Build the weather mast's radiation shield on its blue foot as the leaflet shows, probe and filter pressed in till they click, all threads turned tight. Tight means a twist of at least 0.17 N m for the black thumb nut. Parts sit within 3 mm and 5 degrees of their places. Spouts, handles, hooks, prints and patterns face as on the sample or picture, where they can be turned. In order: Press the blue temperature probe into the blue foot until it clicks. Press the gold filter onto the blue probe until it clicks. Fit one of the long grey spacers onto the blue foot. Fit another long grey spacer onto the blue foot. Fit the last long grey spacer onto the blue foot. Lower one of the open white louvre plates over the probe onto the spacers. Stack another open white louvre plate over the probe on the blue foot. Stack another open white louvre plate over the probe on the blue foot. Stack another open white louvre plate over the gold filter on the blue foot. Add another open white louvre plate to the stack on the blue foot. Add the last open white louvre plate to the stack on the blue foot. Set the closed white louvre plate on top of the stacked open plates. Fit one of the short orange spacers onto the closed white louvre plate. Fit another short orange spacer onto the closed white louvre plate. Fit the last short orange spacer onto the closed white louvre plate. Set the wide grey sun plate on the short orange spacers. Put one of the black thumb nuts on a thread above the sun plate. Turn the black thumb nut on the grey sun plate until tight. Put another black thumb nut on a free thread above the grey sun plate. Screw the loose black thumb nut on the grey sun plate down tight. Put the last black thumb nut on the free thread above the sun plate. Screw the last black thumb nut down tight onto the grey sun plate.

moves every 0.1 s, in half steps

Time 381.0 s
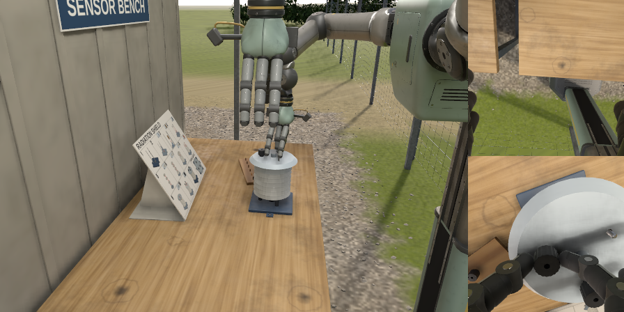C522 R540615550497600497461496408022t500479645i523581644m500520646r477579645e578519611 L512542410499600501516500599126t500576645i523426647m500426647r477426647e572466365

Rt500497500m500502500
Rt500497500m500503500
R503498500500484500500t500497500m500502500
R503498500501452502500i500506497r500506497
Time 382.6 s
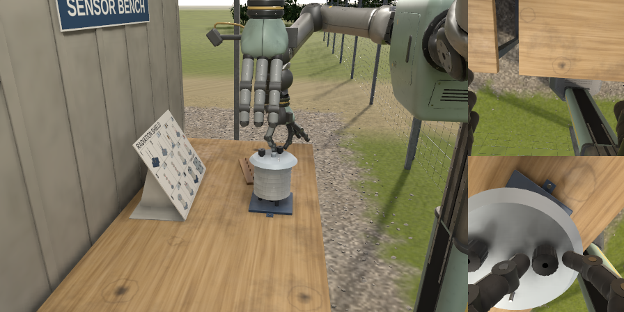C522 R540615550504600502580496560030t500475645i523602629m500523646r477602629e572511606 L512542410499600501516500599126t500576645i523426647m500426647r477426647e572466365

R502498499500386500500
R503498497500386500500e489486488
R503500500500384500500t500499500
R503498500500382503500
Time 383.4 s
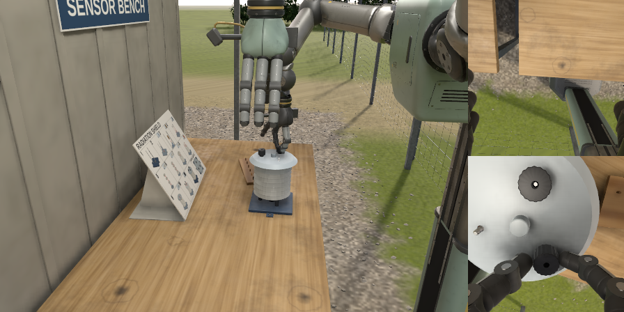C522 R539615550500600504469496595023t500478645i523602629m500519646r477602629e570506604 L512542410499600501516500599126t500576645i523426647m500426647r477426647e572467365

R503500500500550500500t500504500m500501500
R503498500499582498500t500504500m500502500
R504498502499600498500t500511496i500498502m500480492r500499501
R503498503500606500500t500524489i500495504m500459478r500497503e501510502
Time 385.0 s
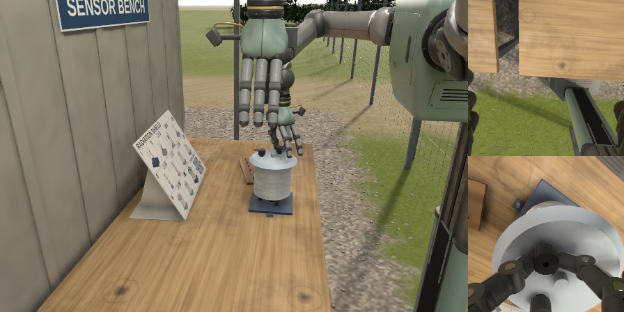C522 R539615550500600497542497409016t500482644i523580644m500516645r477581644e576517610 L512542410499600501516500599126t500576645i523426647m500426647r477426647e572466365

R506496500499608498500e504506505
R507496499500606500500
R507496499500594500500i500498501
R507496499500566500500
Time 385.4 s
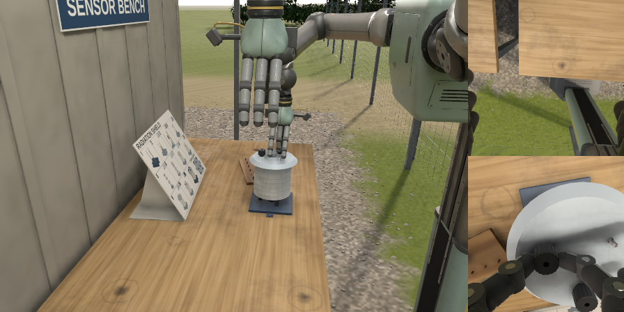C522 R539615550498600497471497404017t500482644i523579645m500516646r477578645e578519611 L512542410499600501516500599126t500576645i523426647m500426647r477426647e572467365

R506496498500538500500
hold
hold
hold
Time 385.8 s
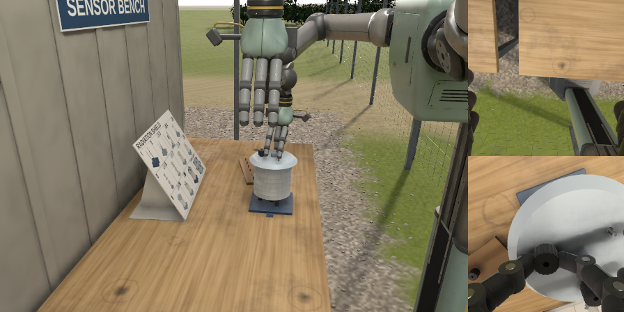C522 R539615550497600498461497408017t500482644i523578645m500516646r477578645e578520611 L512542410499600501516500599126t500576645i523426647m500426647r477426647e572467365

R504496499500492500500t500519491m500470485
R504496499500482500500t500502499m500497499
R506496498500464500500t500499500m500500501
R504498499500446500500m500500499e497490497
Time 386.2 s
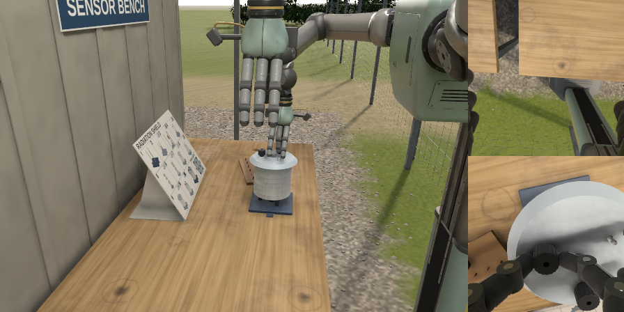C522 R540615550498600497479497402021t500480644i523578645m500519647r477578645e578519611 L512542410499600501516500599126t500576645i523426647m500426647r477426647e572467365

R504498499500418500500t500500499m500500499
R503498500500394500500t500500499m500500499
R503498500501386502500t500497500m500502500e491488492
R501498502501384502500m500503500
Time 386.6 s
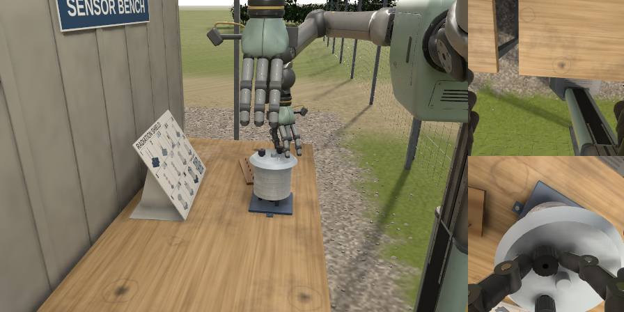C522 R540615550501600497553497415024t500478644i523578645m500520646r477578645e577517610 L512542410499600501516500599126t500576645i523426647m500426647r477426647e572467365

R500498500500384500500
R502500499500382500500i500502499r500502499e485484489
R503500500501382502500i500513493m500501500r500513493
R501498502501382502500i500517490m500501500r500517490
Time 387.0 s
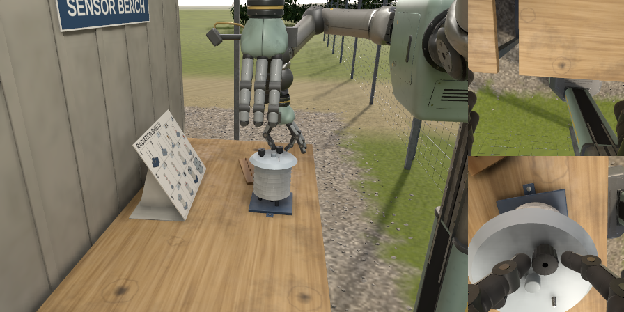C522 R540615550503600499599496487027t500477644i523584642m500522646r477584642e574514608 L512542410499600501516500599126t500576645i523426647m500426647r477426647e572466365

R503498500501382502500t500499501i500517489m500501501r500517489
R502498499501382502500i500511492m500501501r500511492e484484485
R500500500500382500500t500499501i500509493r500509493
R502498499500384500500t500499500i500506495r500506495
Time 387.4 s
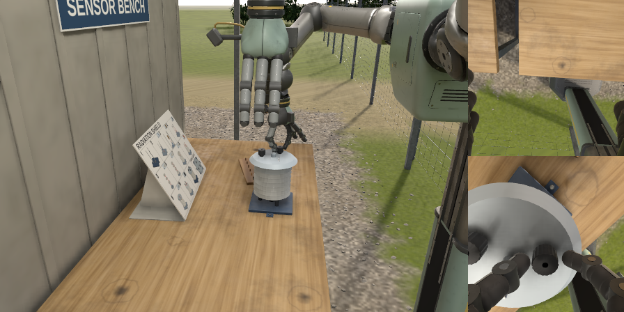C522 R540615550504600502572496569029t500476645i523600632m500523647r477599632e572511606 L512542410499600501516500599126t500576645i523426647m500426647r477426647e572466365

R502498499500384503500r500504496e492482491
R503500500501384502500i500502498r500502498
R503498500501382502500
R503498497500388500500t500501500m500498500
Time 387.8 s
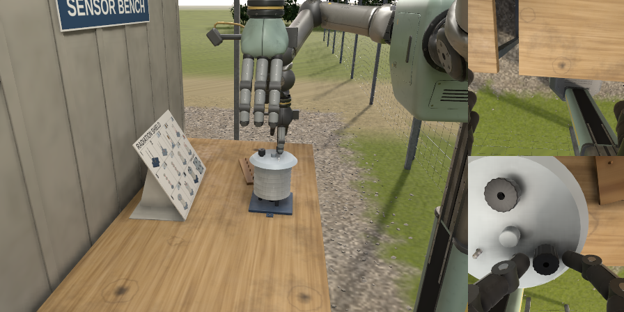C522 R539615550501600504493496600030t500475645i523602629m500523647r477602629e570508604 L512542410499600501516500599126t500576645i523426647m500426647r477426647e572466365

R503498500500420500500t500505500m500494500
R501498502500460500500
R501498502500500500500t500505500m500494500
R503500500500536500500t500505500m500499499e496500495
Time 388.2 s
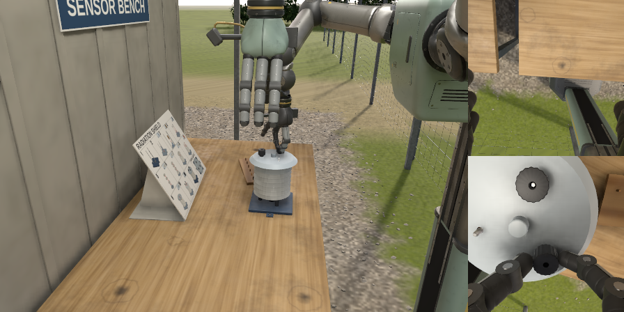C522 R539615550500600504473496596021t500479645i523602629m500519647r477602629e570507604 L512542410499600501516500599126t500576645i523426647m500426647r477426647e572466365

R503500500500574500500t500506498m500489496
R503498500500600500500t500519492i500495504m500468484r500495504
R503498503499612498500t500530483i500494505m500454469r500494505
R503498503497614500500t500532481i500494505m500453466r500494505e507510508
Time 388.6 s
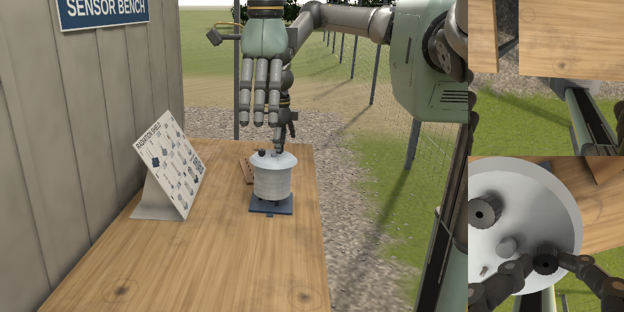C522 R540615550503600502545497589017t500481644i523598633m500516646r477598633e571509605 L512542410499600501516500599126t500576645i523426647m500426647r477426647e572467365

R504498502500612500500t500532482i500494505m500454468r500494505
R504498502500614500500t500531483i500494505m500455469r500494505
R504498502500612500500t500530484i500493505m500455470r500493505
R504496502500616500500i500493504r500493504
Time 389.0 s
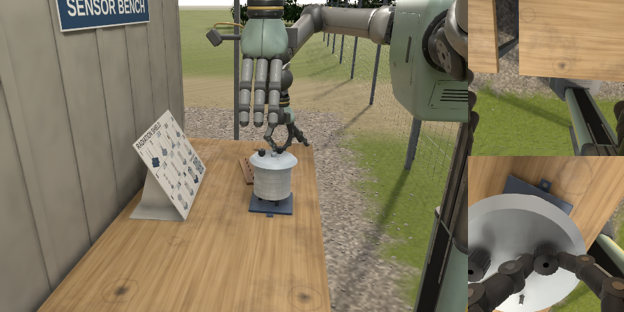C522 R540615550504600500597497525017t500482644i523591638m500516646r477591638e573512607 L512542410499600501516500599126t500576645i523426647m500426647r477426647e572466365

R504496502499616498500i500494504m500456471r500493504e509510508
R504498502499614498500i500493504r500493504
R506496500500612500500t500529484i500493504r500493504
R506496500500614500500i500495502r500493504
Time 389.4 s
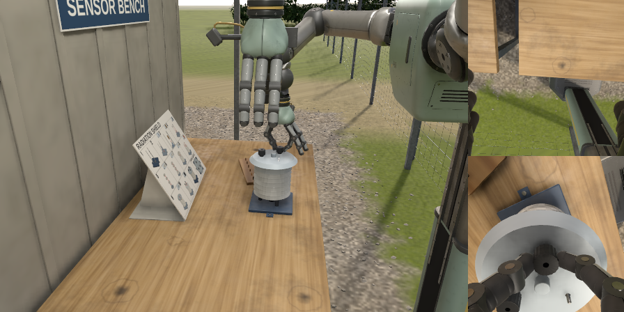C522 R540615550502600497583497444017t500481644i523583643m500516646r477583643e575515609 L512542410499600501516499599126t500576645i523426647m500426647r477426647e572467365

R506498500499616498500i500496502e509508508
R506498500499612498500i500497501r500497501
R504496499500586500500i500496502
R504496499500552500500
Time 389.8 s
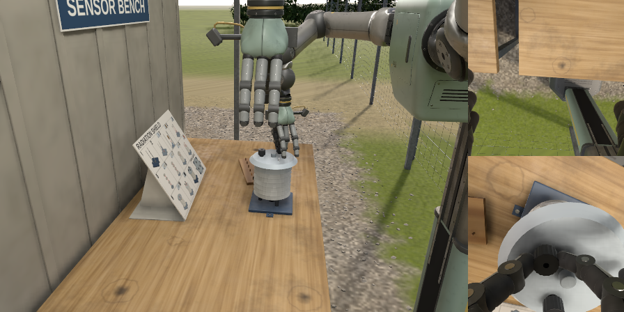C522 R540615550500600496528497404017t500481644i523579645m500516646r477579645e577517610 L512542410499600501516500599126t500576645i523426647m500426647r477426647e572466365

R504496499500526500500t500530484r500499500
hold
hold
R499496498498516501500
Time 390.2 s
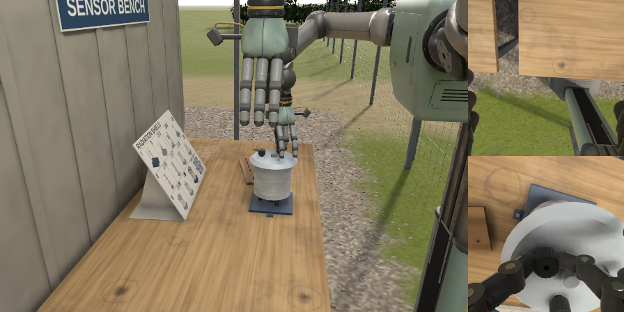C522 R540615550500600496520496402016t500482644i523578645m500516646r477578645e577518610 L512542410499600501516500599126t500576645i523426647m500426647r477426647e572466365

R499496498498532501500
R499496498500538500500
R503498500500498500500
hold
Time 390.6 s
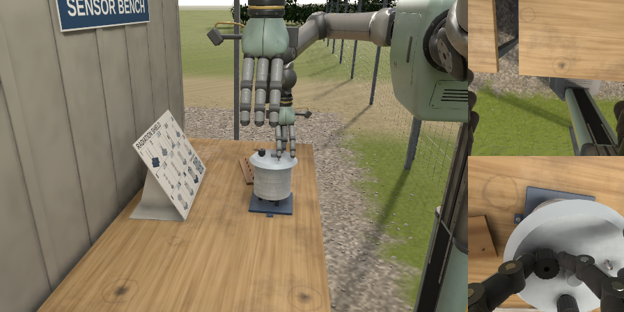C522 R541615550500600496511496401016t500482644i523578645m500516646r477578645e578519611 L512542410499600501516500599126t500576645i523426647m500426647r477426647e572466365

R500498500
hold
hold
hold
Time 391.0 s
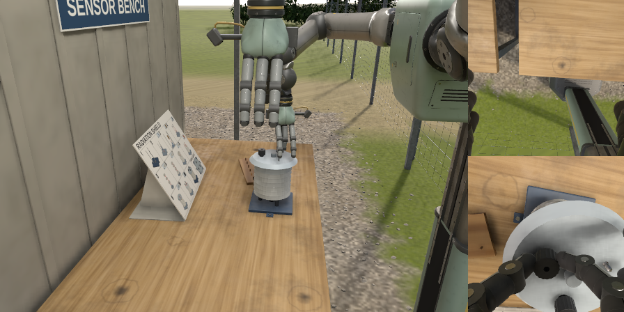C522 R541615550500600496512496401016t500482644i523578645m500516646r477578645e578519611 L512542410499600501516500599126t500576645i523426647m500426647r477426647e572466365

R502498499500496500500t500526487m500460475
R502498499500490500500t500512495m500480491
Rt500499500m500500501
R502496499m500501500
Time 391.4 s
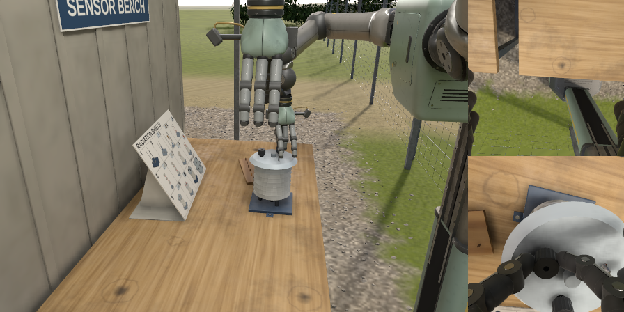C522 R541615550500600496517496401019t500480644i523578645m500517647r477578645e578519611 L512542410499600501516500599126t500576645i523426647m500426647r477426647e572466365

R502484499e496478498
R501470502500498500500t500500499m500500499e497464497
R499462514500488500500t500499499i500502499m500501499r500502499e507466502
R495466534500478500500t500495500i500506497m500506500r500506497e522476516
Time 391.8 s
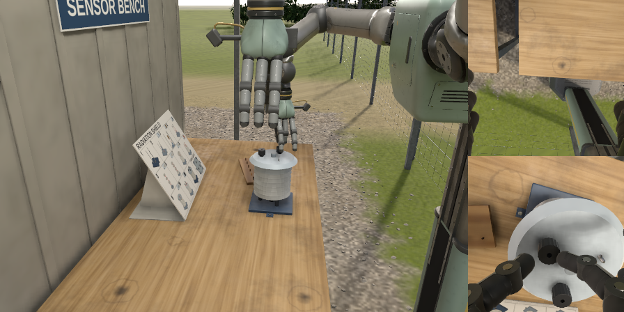C522 R540609552500600496523496403021t500480643i523578645m500518646r477578644e579513611 L512542410499600501516499599126t500576645i523426647m500426647r477426647e572467365

R486486566501462502500t500495501i500514492r500515492
R477510592501446502500i500518489r500517490
R475532602500436500500t500497501i500515490
R475540602501432502500i500511492r500510492
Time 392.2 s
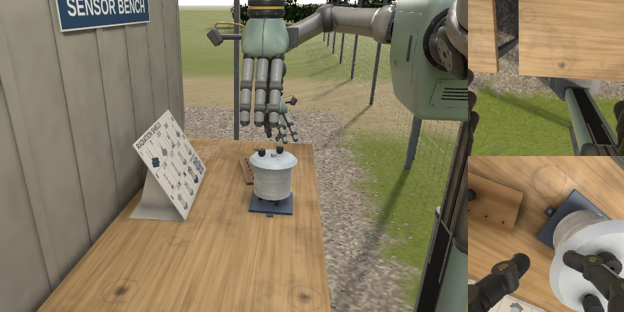C522 R535612571502600496559496420031t500475644i523596635m500524647r477595635e586512616 L512542410499600501516500599126t500576645i523426647m500426647r477426647e572466365

R477550601501432502500i500508494r500508494
R477558595501438502500
R477566586501448502500r500504497
R479574582503460503500i500501499
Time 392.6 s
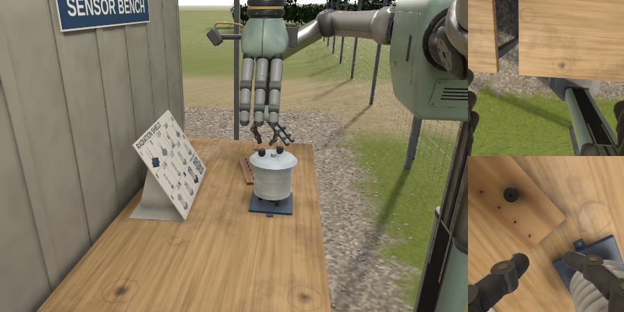C522 R529626592503600497587496451031t500475645i523602629m500524647r477602630e588517617 L512542410499600501516500599126t500576645i523426647m500426647r477426647e572466365

R481580572503478503500
R485584561501492502500
R490580546
R494568529i500502498
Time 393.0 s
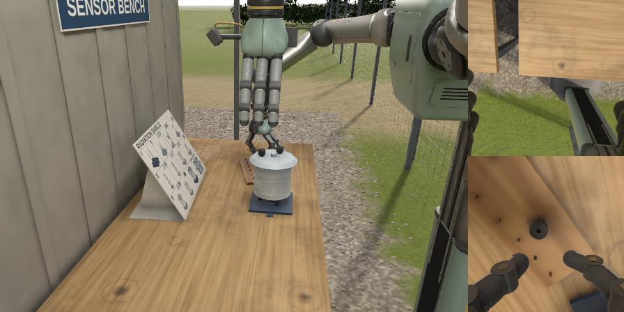C522 R526644604504600498590496457031t500475645i523601631m500524647r477603629e583525614 L512542410499600500516500599126t500576645i523426647m500426647r477426647e572466364

R498548515
R500528506
R503514500
hold
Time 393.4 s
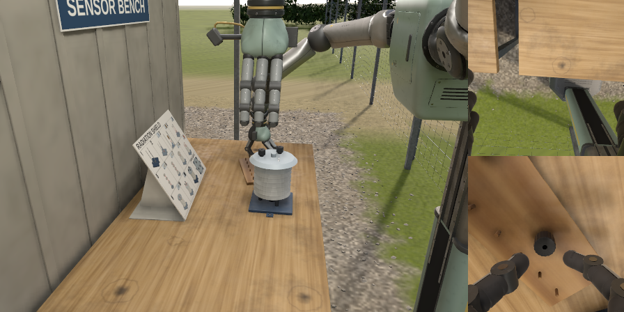C522 R526650606503600498590496457031t500475645i523601631m500524647r477603629e581530612 L512542410499600501516500599126t500576645i523426647m500426647r477426647e572466364

hold
hold
R501506502
R503516503502498499500
R504526502
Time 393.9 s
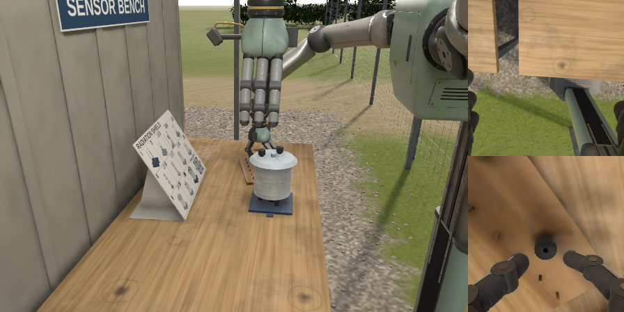C522 R526652606503600498591496458031t500475645i523601631m500524647r477603629e581531611 L512542410499600501516500599126t500576645i523426647m500426647r477426647e572466364

R502528499
R502520499
R503512500
R503504500
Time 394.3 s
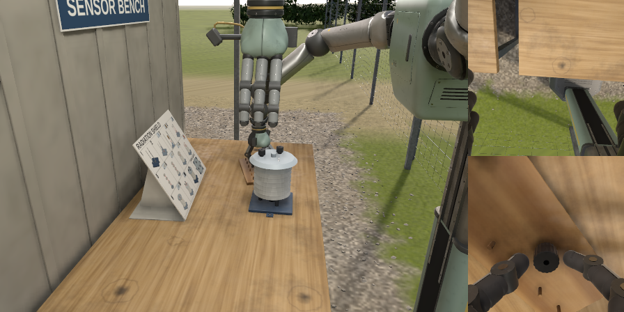C522 R526657606504600498591496458031t500475645i523601631m500524647r477603629e579534610 L512542410499600501516500599126t500576645i523426647m500426647r477426647e572466364

hold
hold
hold
R502502499t500501500i500502498m500498500
R502504499t500505500m500495500
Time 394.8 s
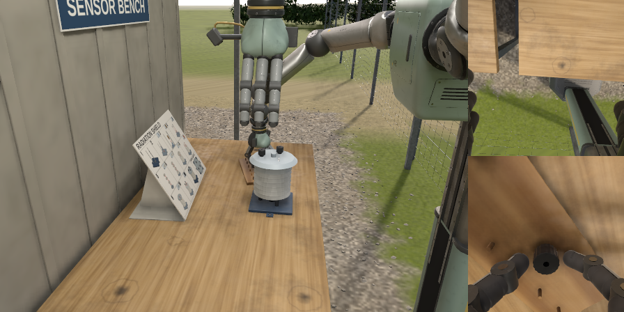C522 R526657606504600498591496458031t500475645i523601631m500524647r477603629e579534610 L512542410499600501516500599126t500576645i523426647m500426647r477426647e572466364

Rt500508500
Rt500504500m500495500
Rt500504500m500495500
Rt500501500m500498500
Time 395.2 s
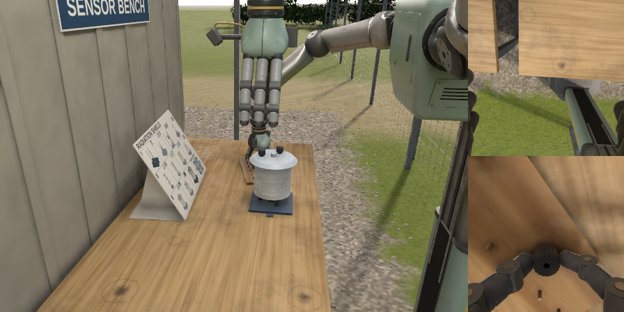C522 R526658606504600498591496458021t500480645i523600631m500519647r477603629e579534609 L512542410499600501516500599126t500576645i523426647m500426647r477426647e572466364

R502494499t500510496i500500499m500485494r500497502
R502492499t500519492i500498502m500472486r500494505
R502484499t500525488i500495504m500463479r500494505
R505474496501496502500i500494505m500465480r500494505e497480505
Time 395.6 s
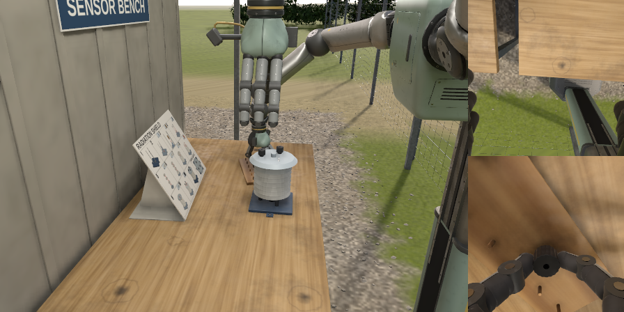C522 R526656606503600499591496458017t500482644i523596635m500517646r477597634e579533610 L512542410499600501516500599126t500576645i523426647m500426647r477426647e572466364

R505450482501486502500t500525488i500494505m500465480r500494505
R509428468500474500500i500494504r500493505
R512416453500464500500r500493504
R512414441500456500500t500524489r500493504
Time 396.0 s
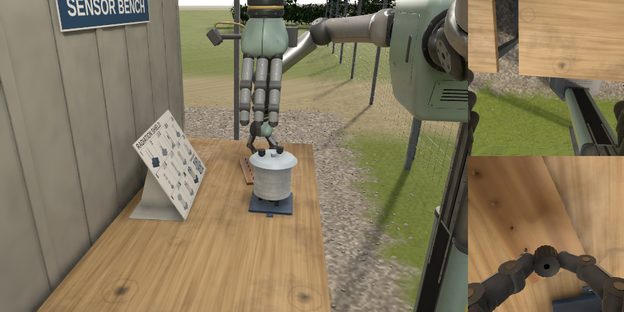C522 R527641598503600500598497479017t500482644i523586642m500517646r477589639e582524614 L512542410499600500516500599126t500576645i523426647m500426647r477426647e572466365

R513418433500450500500i500501499r500493504
R513420430500446500500r500493504
R516426427499446498500r500493504
R515428423500446497500
